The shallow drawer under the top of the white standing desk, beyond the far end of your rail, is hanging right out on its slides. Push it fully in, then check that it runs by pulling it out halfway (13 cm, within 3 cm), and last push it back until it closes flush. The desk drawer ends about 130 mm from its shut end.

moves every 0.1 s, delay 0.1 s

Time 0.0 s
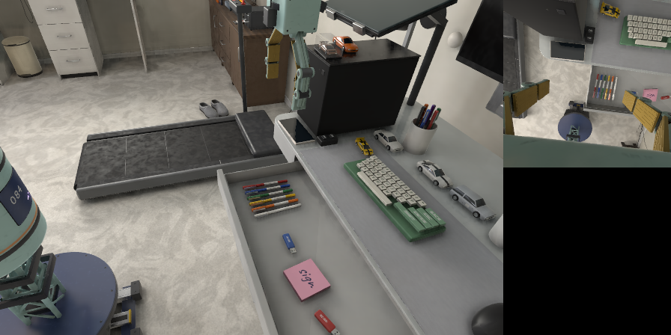C540 R522588438500600500529500404176e425441415

hold
B496500500
B486500500
B473500500
B460500500
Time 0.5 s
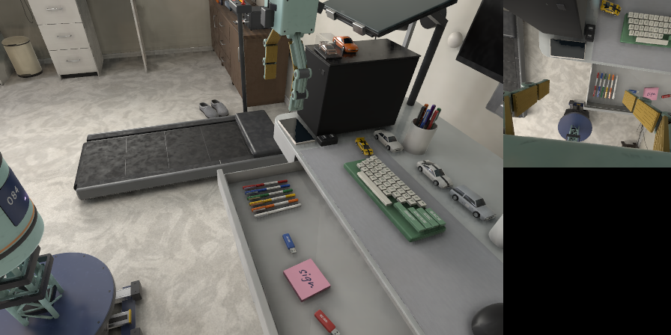C540 R519588437499600500529500404176e423441414

B450500500
B443500500
B440500500
B441500500
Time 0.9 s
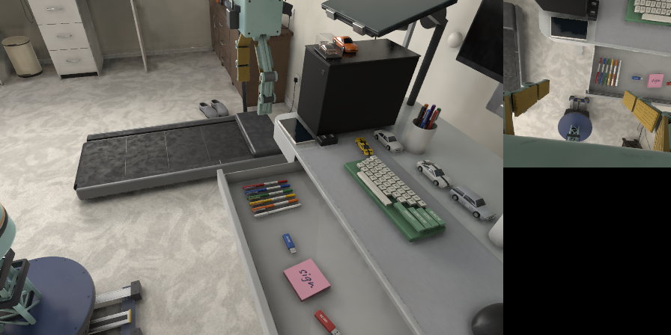C540 R498588431500600500529500404176e404441408

B445500501
B453500501
B464500500
B477500500
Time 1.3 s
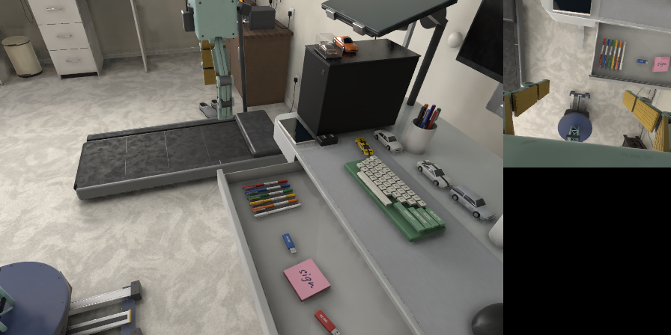C540 R477588425500600500529500404176e382441402

B490500500
hold
hold
hold
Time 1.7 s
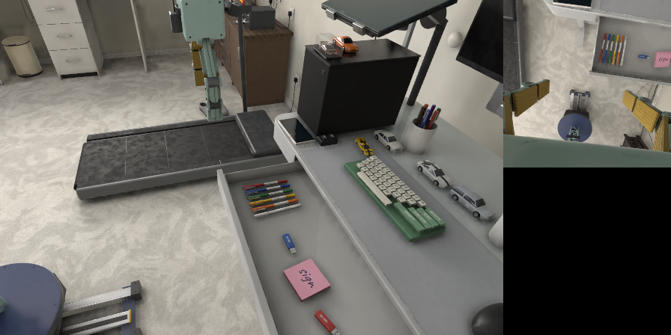C540 R474588423500600500529500404176e376441400

hold
hold
R497503496500500498460
R492506489499499497460
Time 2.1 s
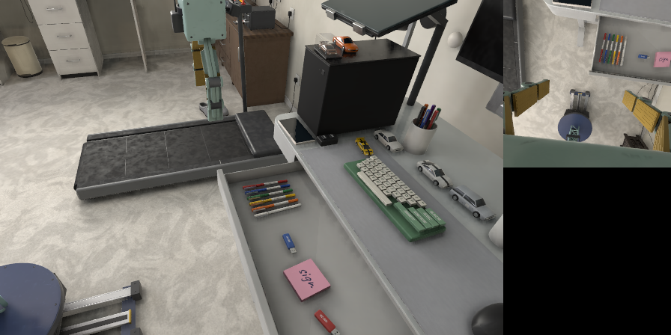C540 R474588423500600500529500404176e376441400

R485511479499498494460
R481517470498497491500
R478522462498497489460
R477524458498497488460
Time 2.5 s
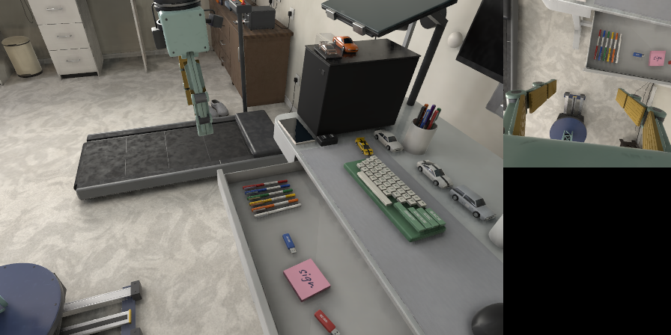C540 R467594414510600498532495405143e371436397

R478526456499497488460
R480527457500498489460
R484529456500498489460
R487529455501499489460
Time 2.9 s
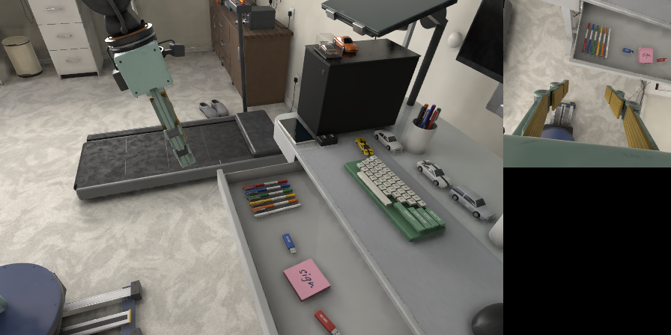C540 R459606395527596499534490407090e365430388

R488529455502499489460
R491531454503500489460
R495532454504500489460
R499531452505500488461
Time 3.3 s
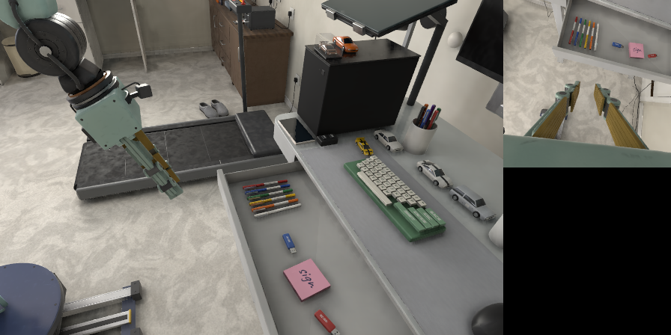C540 R455619378542591504534488407032e370433376

R502533454506501487500
R506533457507502485500
R511532459508502484500
R515530464509502483500
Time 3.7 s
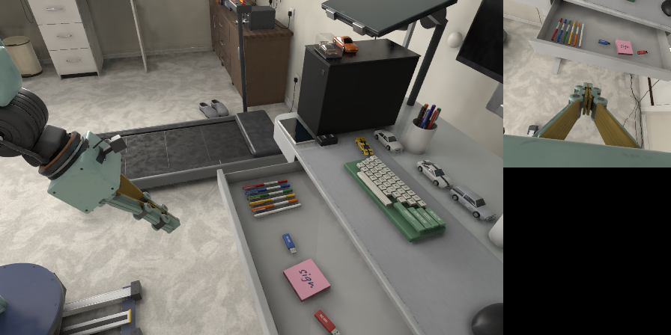C540 R456632359559580511531491405000e383446356

R519526470509502482500
R522523475509501482500
R524519481508500481500
R527516485508500480500
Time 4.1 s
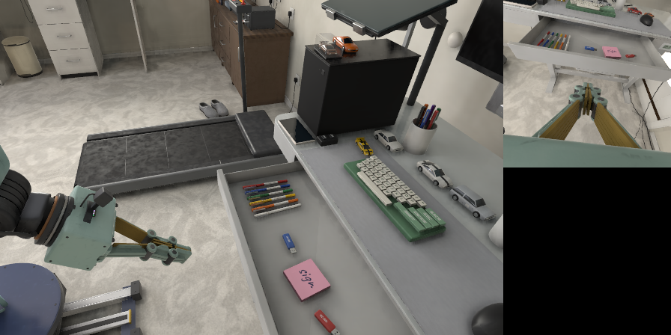C540 R464642348575563520528497404000e396468334

R528513490508500480500
R528511493507499481500
R523508496506499483500
R517506498504499487500
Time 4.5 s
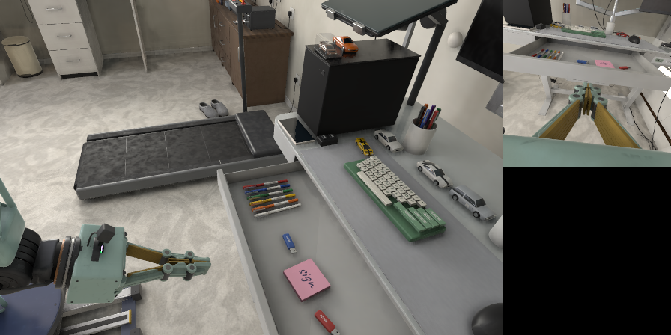C540 R475647344588540526528500404000e406492321

R509502499502499492500
hold
hold
R501501500
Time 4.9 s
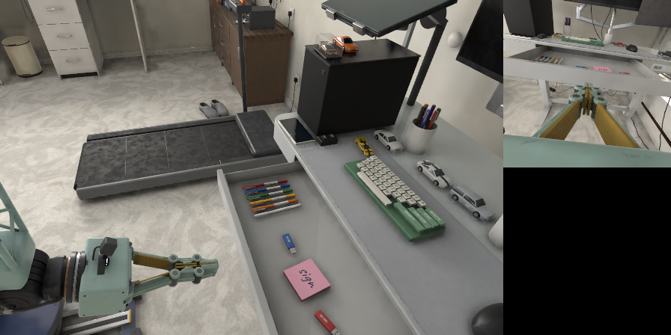C540 R478647344591531528530500404000e410503317

hold
hold
R501501500
hold
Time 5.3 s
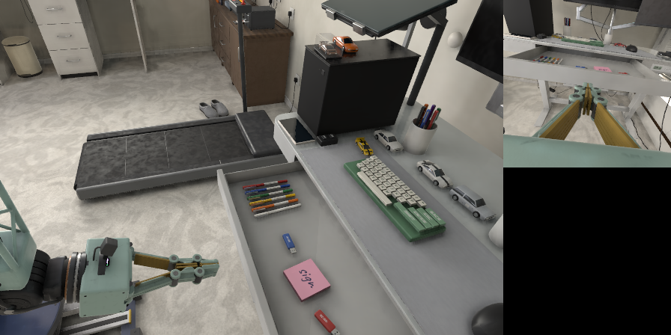C540 R478648344591531528529500404000e410503317

hold
R501500500
hold
hold
R504501501501500498500
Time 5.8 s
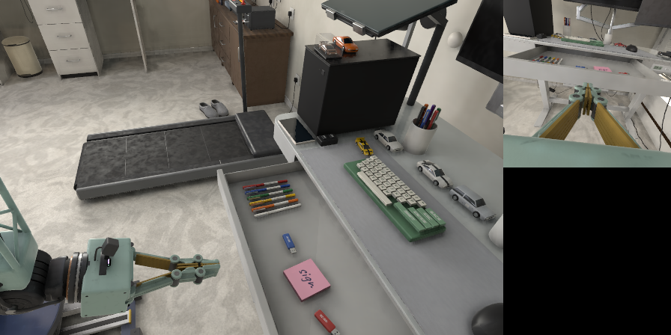C540 R479648344591531528529500404000e410504317

R509502503501500496500
R518504506502500492500
R525503508503500489500
R527505509504501488500
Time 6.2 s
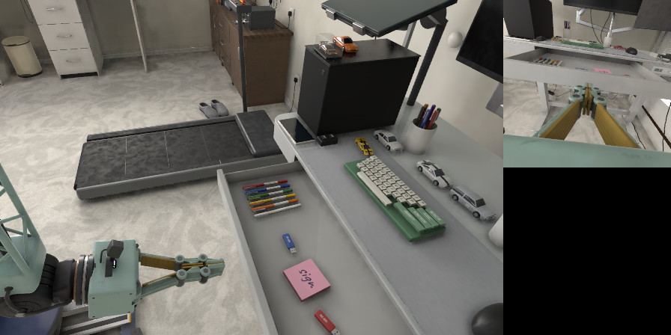C540 R483648345592526529530500405000e412509318

R526504509504501488500
R523503508503501489500
R522502507502500491500
R528501509502501492500
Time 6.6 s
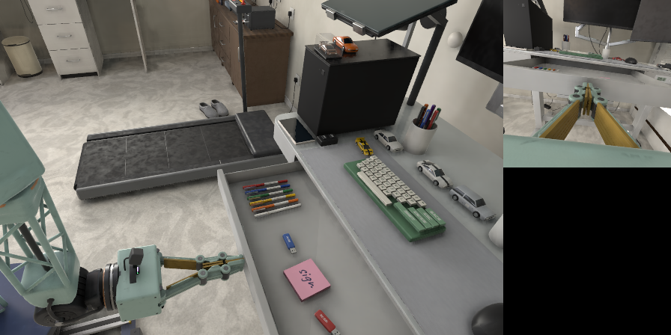C540 R494650349595510530530500404000e418524322

R536501511502501492500
R541502513503500491500
R543502513503500491500
R544502514503501491500
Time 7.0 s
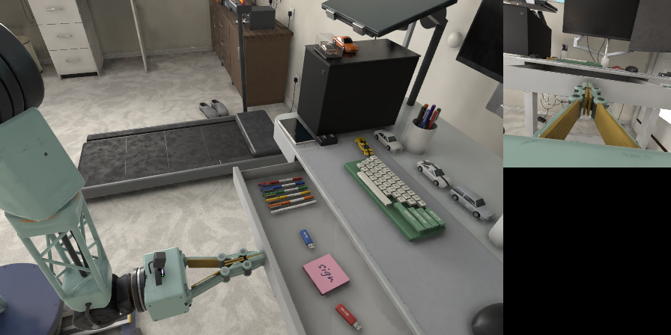C540 R507651353595496530530500405000e423536328

R544501514503502491500
R544501514502501491500
R544501513502501491500
R544501513503502491500
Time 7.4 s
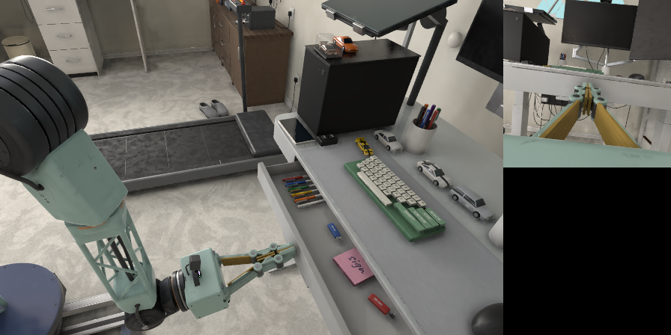C540 R525651358594481530530500405000e427551337

R543502514503502492500
R539501512502501493500
R533501510502501494500
R523500507502502497500
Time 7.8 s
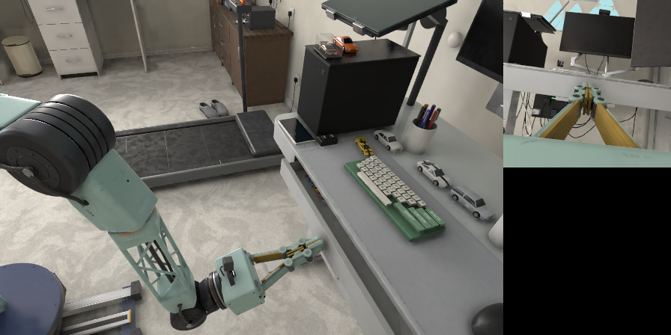C540 R542652364590467529531499405000e429569346

R514501505501502499500
R507500502
hold
hold
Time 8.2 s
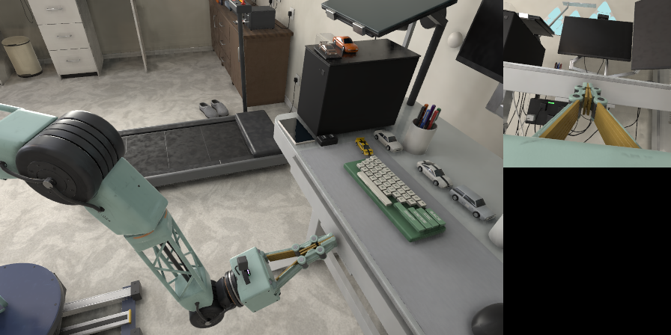C540 R549652366588462527529500404000e429576350

hold
R502499501
R504500501
R506500502
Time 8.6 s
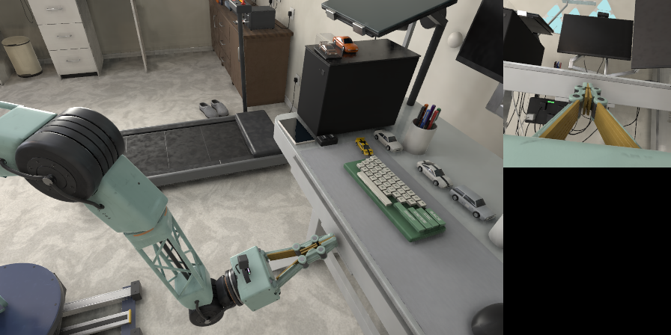C540 R549652366589463527529500404000e429575350

R506500502
hold
R502499501
R502499501
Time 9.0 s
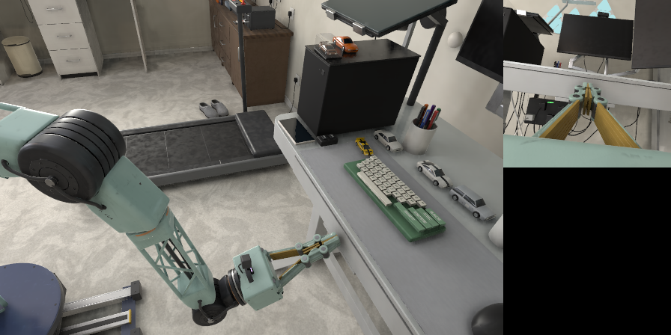C540 R551652366589462527529500404000e429576351

R503499501
hold
R503499501
hold
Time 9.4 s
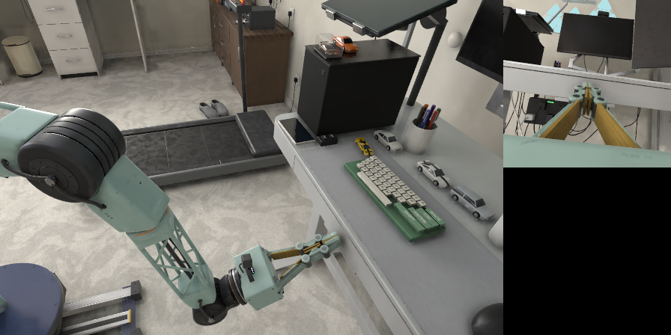C540 R552652366589463527529500404000e429576351

R503499501
R503499501
R504499501
R505499501
R506499502
R500500500
hold
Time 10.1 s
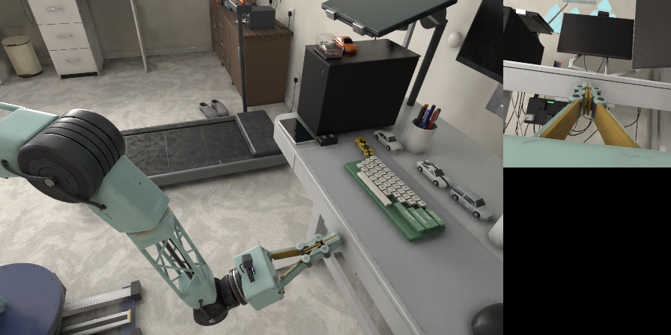C540 R552652367589463527529500404000e429576351

hold
hold
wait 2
R498502499
R495505499500500499500
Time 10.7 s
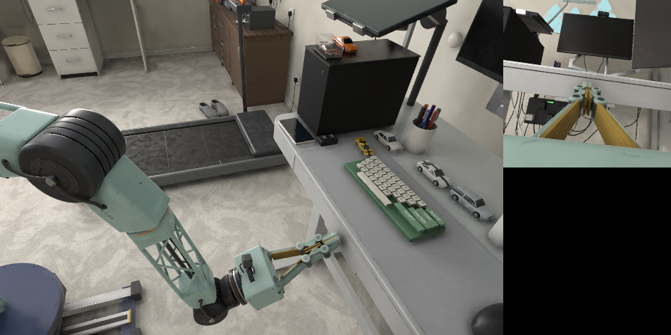C540 R552652367589463527529500404000e429576351

R494512498501500498500
R497519499501500496500
R500527500502500494500
R501532501502500493500
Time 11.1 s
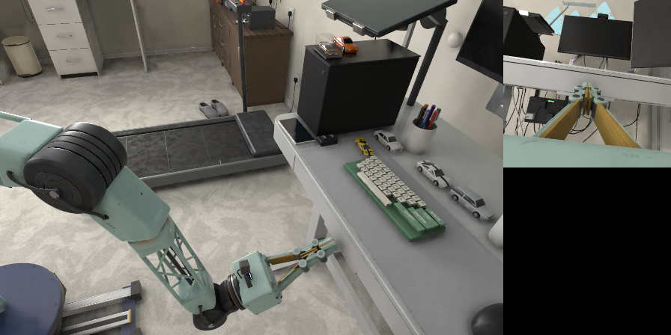C540 R550658366587459527529500404000e428582350

R505528501502500494500
R510520502502501495500
R517510505502501497500
R521504508501501499500
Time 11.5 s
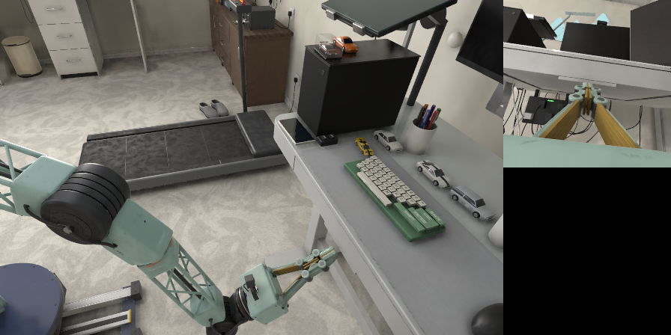C540 R554668367583451527530499405000e423607352

R521496507
R518494505
R513492503
R509491502
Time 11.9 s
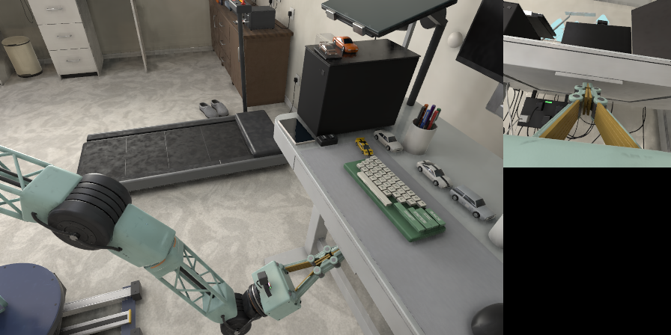C540 R562667370582449526530499405000e421616356

R501494500
R493497498
R488499496
R485498496
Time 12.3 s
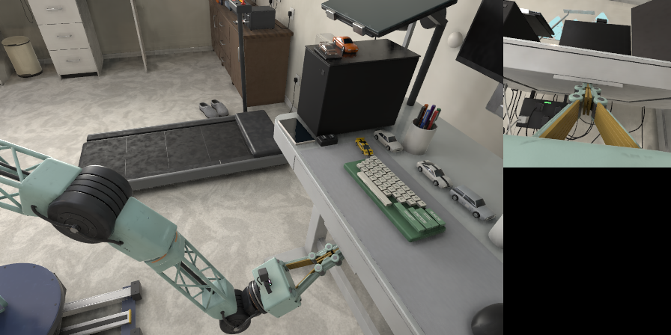C540 R561665369583451525529500404000e423611356

R479499494
R472499492
R468498490
R467497489
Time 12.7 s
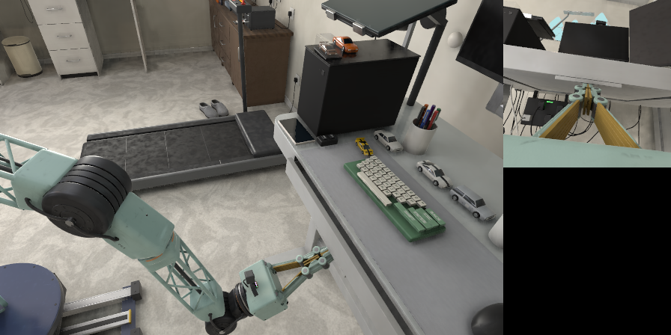C540 R551665367584452525529500404000e425603354

R467497489
R467497489
R468497489
R472497490
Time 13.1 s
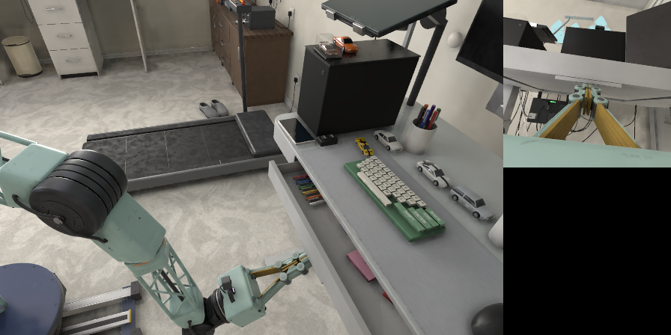C540 R537665362584452525529500404000e426595348

R479497493
R487497495
R494497497
hold
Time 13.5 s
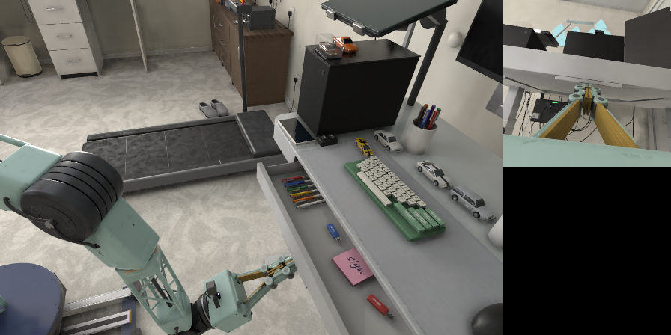C540 R529665360583451526530500404000e425593344

hold
hold
R501501499
R500506499500500501500
R497510498499500503500
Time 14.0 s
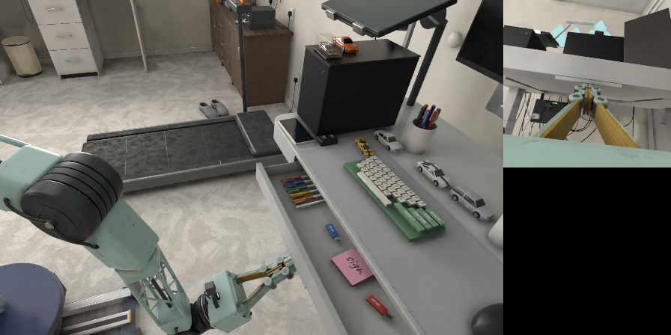C540 R529665360583451526530500404000e425594344

R492510498499500505500
R485505495498500507500
R479501494498500507500
R479493493498500506500
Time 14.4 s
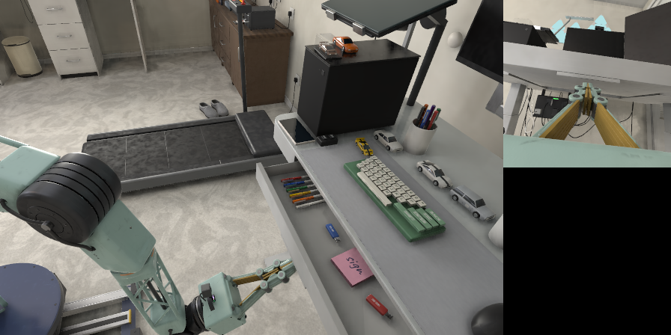C540 R526669359586456526529500404000e425591342

R485488496498499504500
R493477498
R498471499
R501471500500499499500
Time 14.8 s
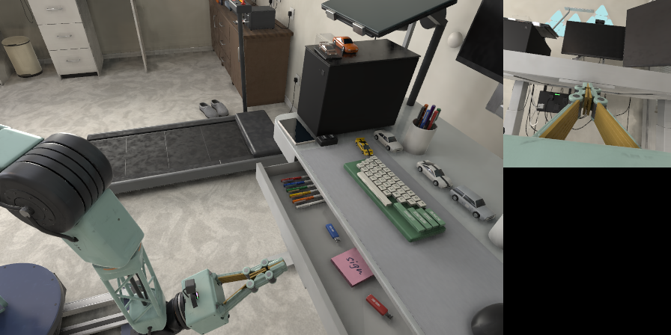C540 R519664356589463526528500404000e427578338

R503475500
R508485502
R513493504
R519499506
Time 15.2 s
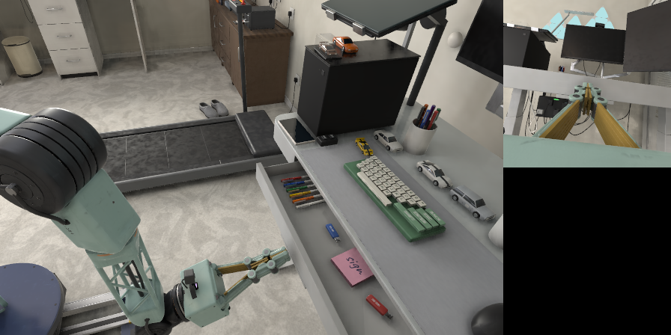C540 R520654357589463527529500404000e427568338

R525500507
R533500510
R538500512
R540499512
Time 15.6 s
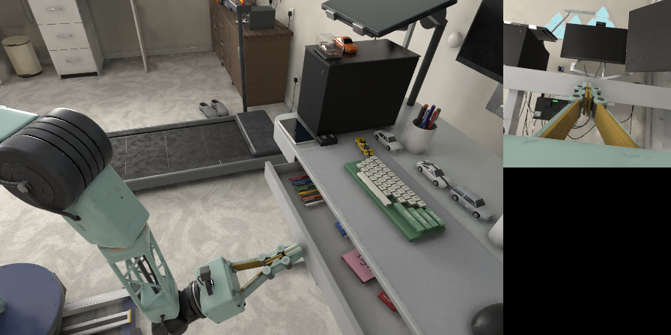C540 R530654360588462527529500404000e428571342

R539500511
R534500511
R527500509
R519500506
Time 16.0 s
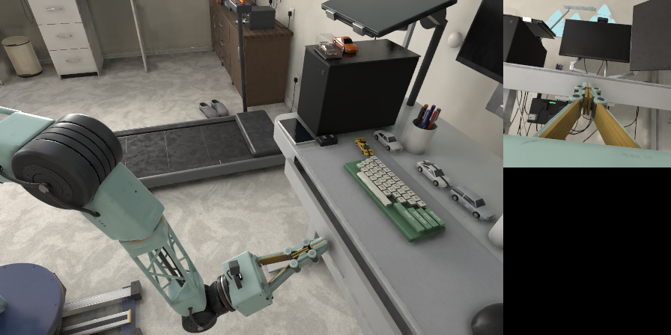C540 R546653365588461528530499405000e429577348

R512500503
R506500502
R503500501
R503500501
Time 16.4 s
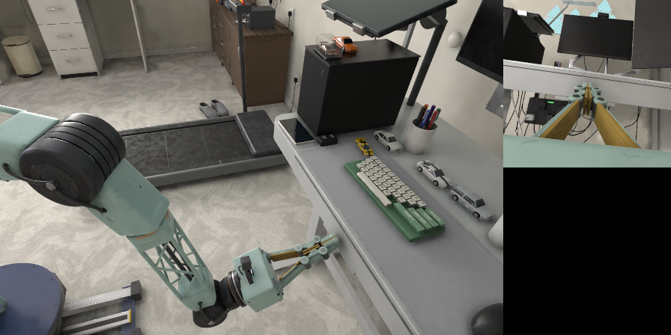C540 R551653366588462527529500404000e429578350

hold
R502500501
hold
R502500501
